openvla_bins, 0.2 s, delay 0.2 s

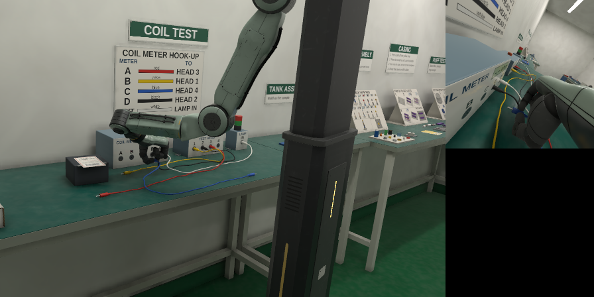R -263 53 1611, 0 85 53, 77 -34 54, 0, tips 22 43 128, 25 66 131, 8 54 76, -13 51 68. Base. Camera 510, 8 -97 -25

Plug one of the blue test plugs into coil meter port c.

128 128 128 128 128 128 0 128 128 128 129 127 128 128 128 128 128 128 128 128 128 128
